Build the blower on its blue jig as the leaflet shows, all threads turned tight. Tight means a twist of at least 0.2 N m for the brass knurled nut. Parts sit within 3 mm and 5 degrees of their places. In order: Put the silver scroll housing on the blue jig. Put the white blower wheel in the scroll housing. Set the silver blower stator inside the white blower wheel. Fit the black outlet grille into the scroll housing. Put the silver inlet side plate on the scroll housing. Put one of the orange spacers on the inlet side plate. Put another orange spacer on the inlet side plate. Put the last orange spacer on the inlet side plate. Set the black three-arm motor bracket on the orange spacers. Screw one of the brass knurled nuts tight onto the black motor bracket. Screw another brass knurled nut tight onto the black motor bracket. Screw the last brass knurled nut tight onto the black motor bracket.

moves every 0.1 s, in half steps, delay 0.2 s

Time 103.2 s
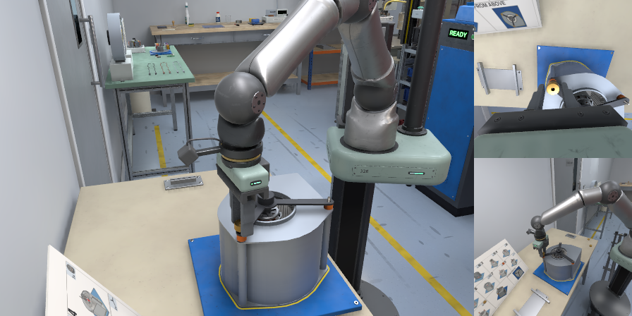C524 R500597390500600501445499583033e555507454

hold
hold
hold
hold
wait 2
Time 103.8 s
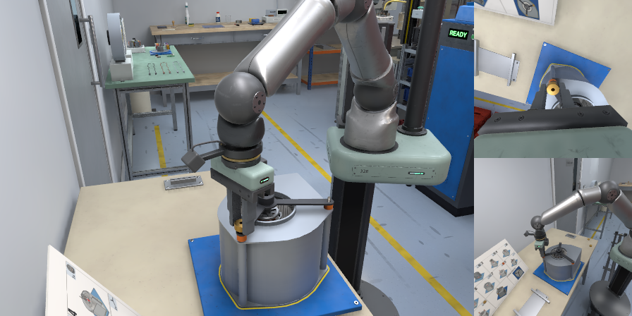C524 R500597390500600500438499578025e554507455

hold
R502500501
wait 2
R502500501500548500500
R502500501498598499500
R502500501498616499500
R502500501500618500500
R502500501500618500500
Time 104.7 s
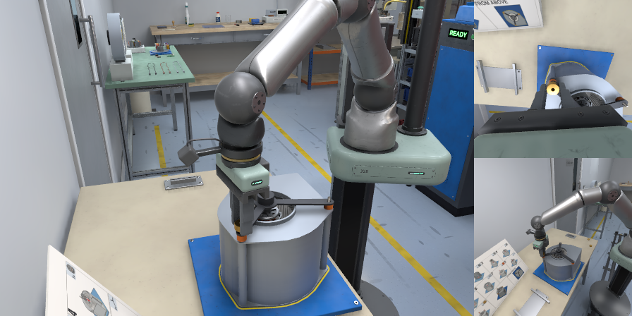C524 R500597390500600500480500598025e557507453

R502500501500618500500e526508476
R501500502501618498500
R501500502500616500500
R501500502500616500500
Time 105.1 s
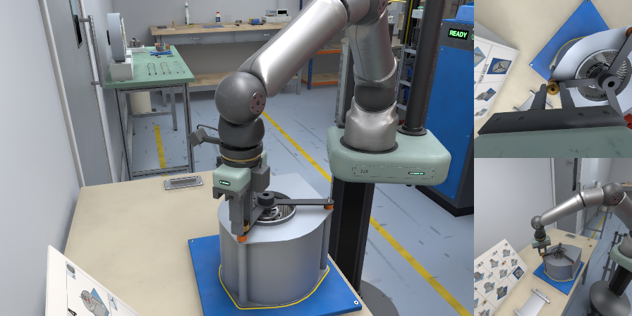C524 R500597389500600500564500576025e562508448

R501500502500618500500e526514476
R501500502500618500500
R501500502500618500500
R501500502500618500500
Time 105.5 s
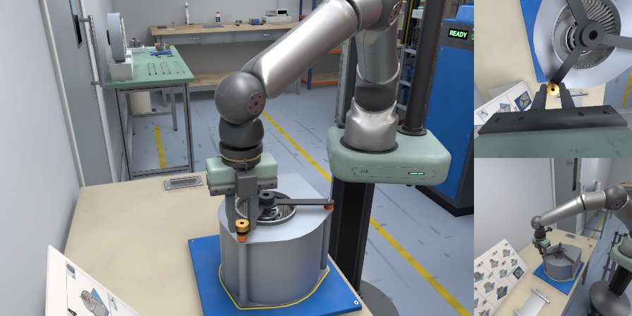C524 R500597390500600500600500498025e568511444

R501500502500618500500
R501500502501616498500e521520477
R501500502501616498500
R502500501500618500500
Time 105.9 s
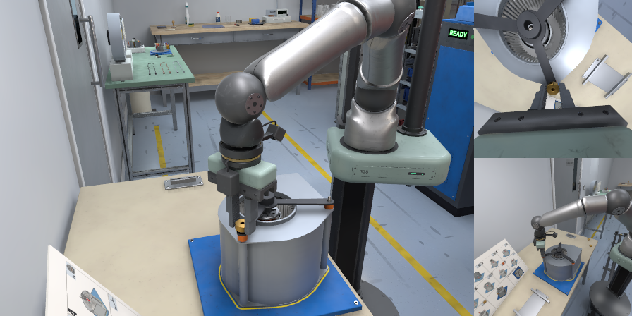C524 R500597390500600500561500420025e572514439

R502500501500618500500
R500500500500616500500
R500500500500616500500e519524478
R500500500500616500500
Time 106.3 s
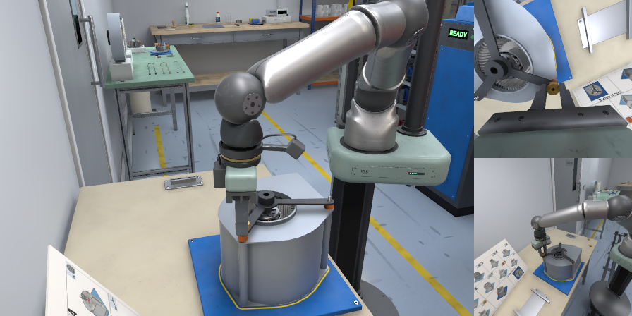C524 R500597390500600500475500403025e576518435

R500500500500616500500
R500500500500616500500e516526482
R500500500500616500500
R500500500502616501500
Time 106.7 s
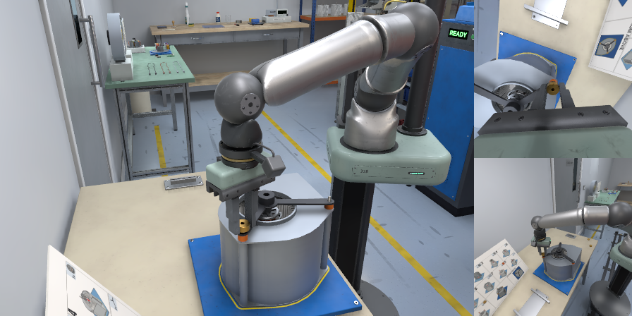C524 R500597390500600500409500459025e579523431

R500500500502608501500
R498500499500566500500
R498500499499522502510
R498500499499502502508
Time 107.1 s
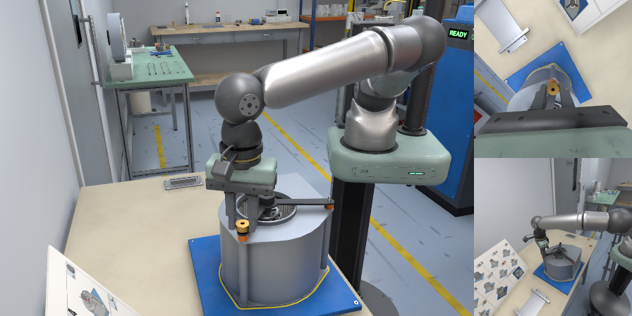C524 R501597390501600500408500538025e581527429

hold
hold
R502500501500492500500
R502500501501450498500e497496503
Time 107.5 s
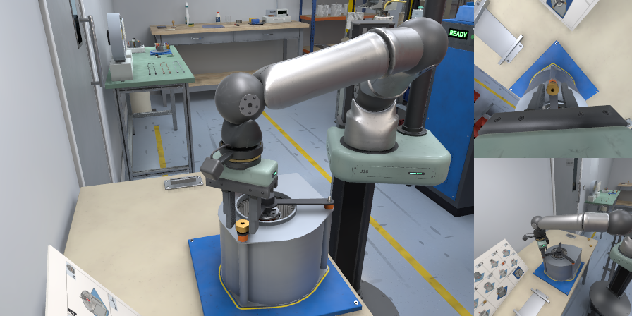C524 R500597390500600500409500542033e581527429

R500500500501406498500
R498502501500388500500
R500500500500384500500
R500500500500384500500e490480514
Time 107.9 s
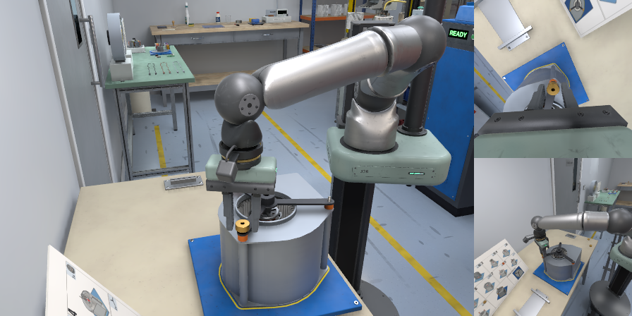C524 R500598390500600500400500494033e580524431

R500500500500384500500
R500500500500386500500
R500498500500386500500
R500500500500384500500e485482516
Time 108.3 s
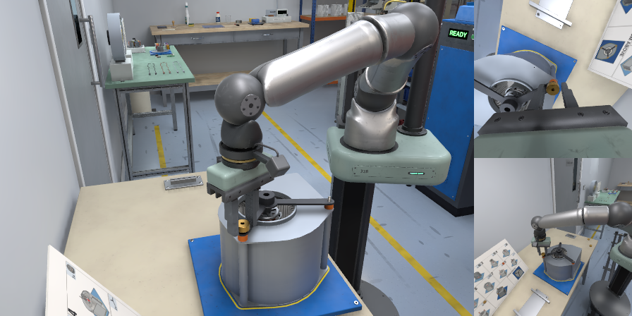C524 R501598390500600500442500418033e577519434

R500500500500384500500
R500500500500384500500
R499498502500384500500
R500500500500384500500
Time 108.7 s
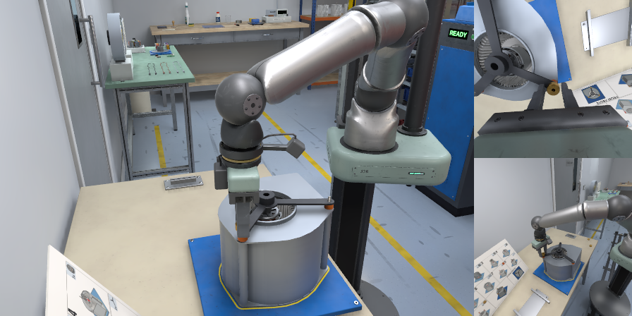C524 R500598390500600500528500404033e573515439

R500500500500384500500e481488515
R500500500500386500500
R500500500502384501500
R500500500502384501500
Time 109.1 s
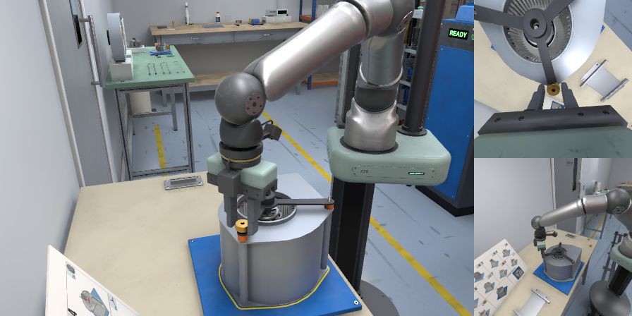C524 R500598390500600500592500462033e568511443

R500500500500384500500
R500500500500384500500e480492517
R500500500500386500500
R500500500500386500500
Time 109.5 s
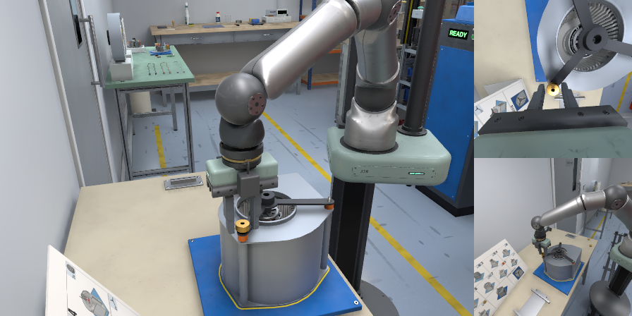C524 R500598390500600500587500549033e563509447

R499500502500384500500
R500500500501384498500
R501500498500384500500e481496515
R500500500500384500500
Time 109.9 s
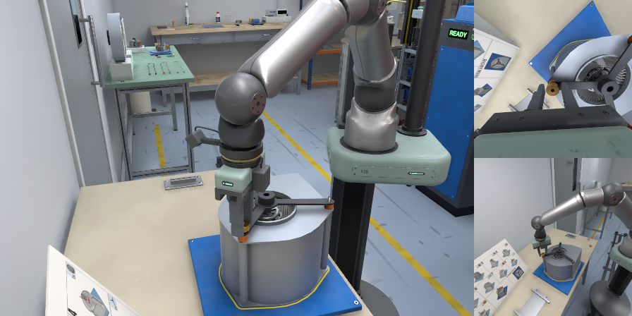C524 R500598390500600500517500599033e558507452

R502500501500394500500
R498500499500434500500
R500500500500478500467
hold
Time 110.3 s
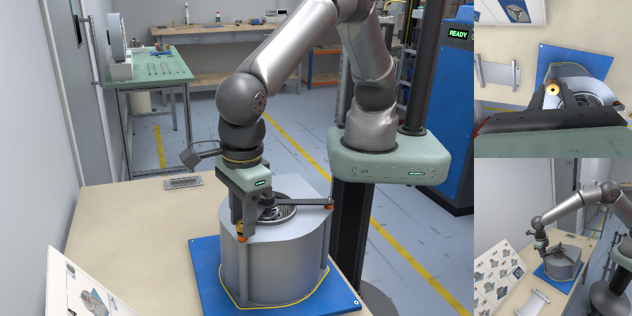C524 R500598390500600500440500580033e554507455

hold
hold
hold
hold
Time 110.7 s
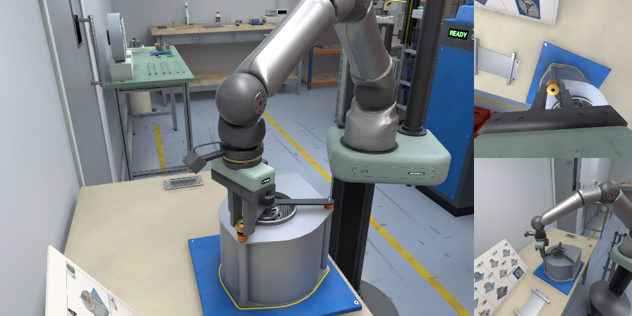C524 R501598390500600500436500577024e554507455

R500500500500550500500
R500500500500600500500
R500500500500614500500
R500500500500616500500
R500500500500616500500
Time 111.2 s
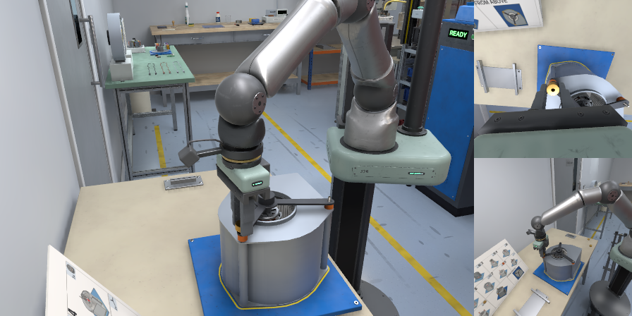C524 R501598390500600500481500598024e557507453

R500500500500616500500
R500500500500616500500
R500500500500616500500
R500500500500616500500e526510476
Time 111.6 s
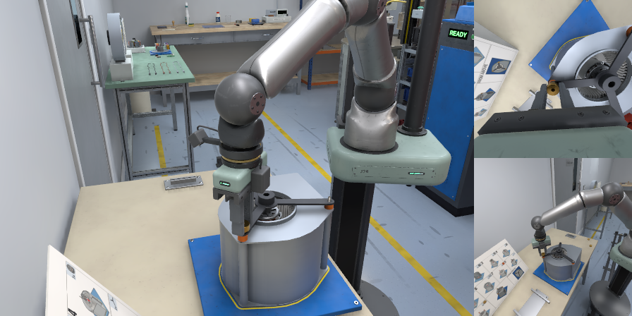C524 R500598390500600500565500576023e561508449

R500500500500616500500
R500500500502616501500
R499500502502614501500
R500500500500616500500
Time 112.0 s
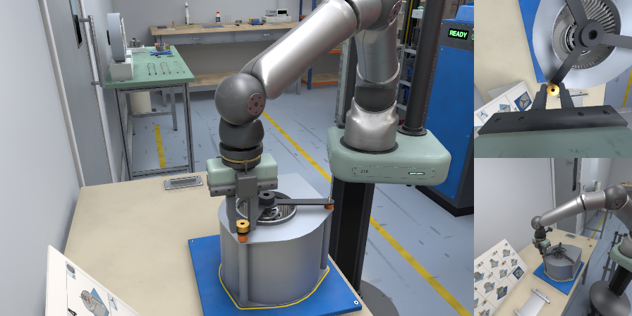C524 R500598390500600500600500497023e567510444

R500500500500616500500e523516478
R500500500500616500500
R500500500500616500500
R499500502500616500500
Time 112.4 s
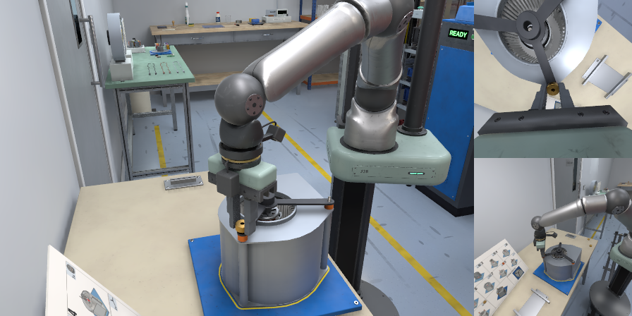C524 R500598390500600500560500420023e571514440

R499500502500616500500e521522479
R500500500500616500500
R500500500502616501500
R500500500502616501500
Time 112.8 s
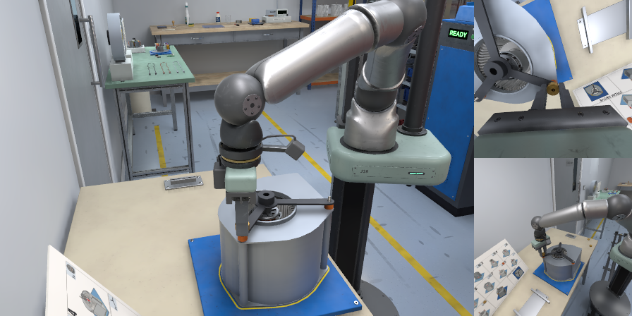C524 R500598390500600500475500403023e576518435

R500500500500616500500
R500500500500616500500e516526480
R500500500500616500500
R500500500500616500500
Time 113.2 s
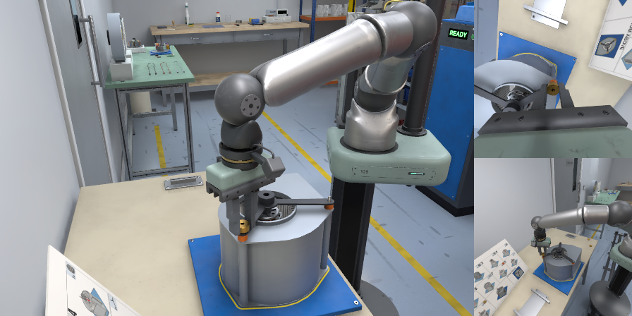C524 R500598390500600500409500460023e579523431

R499500502500608500500
R500500500500566500500
R500500500500522500510
hold
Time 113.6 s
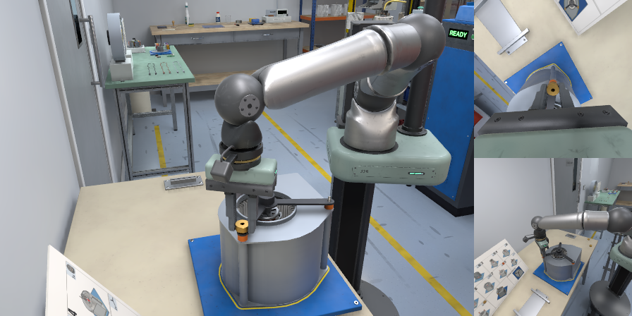C524 R500598390500600500408500539023e581527429

hold
hold
R499500502500492500500e503506497
R499500502502450501500
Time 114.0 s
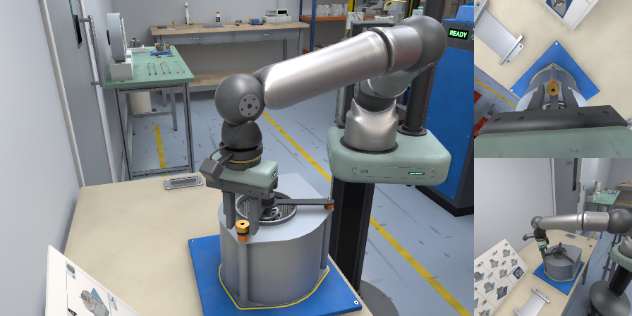C524 R500598390500600500410500543033e581527429

R500500500502406501500
R500498500500388500500
R500500500500384500500
R500500500500384500500e485480515
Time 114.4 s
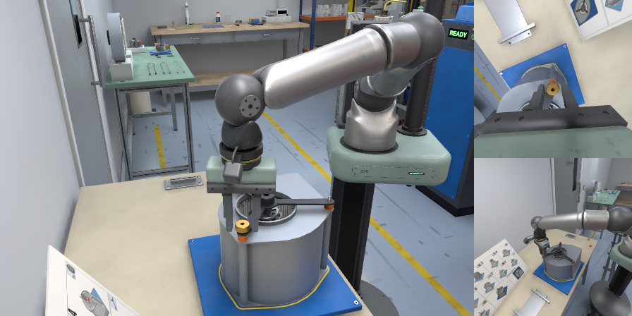C524 R500598390500600500401500484033e580524431

R500500500501384498500
R500500500501384498500
R498498499500384500500
R500498500500384500500e485482516
